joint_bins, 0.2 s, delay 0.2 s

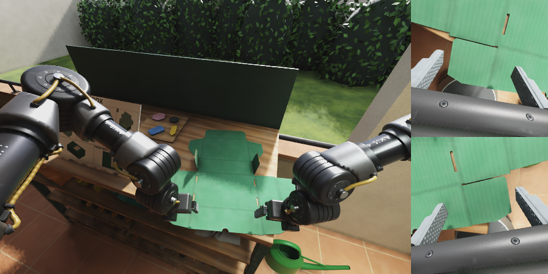R joints 102 28 -125 137 -62 -34 16, 427 -200 903, 35 8 -93, -3 -99 -10, 100. L joints 101 12 -120 130 -64 -29 23, 437 104 903, 34 -10 -94, -3 -99 10, 100. Torso joints 747. Base. Head 3 39. Camera 136 4 1454, 78 4 -63, 5 -100 0

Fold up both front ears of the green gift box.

127 125 131 129 128 128 133 232 128 125 130 128 129 128 131 233 128 128 128 128 128 128
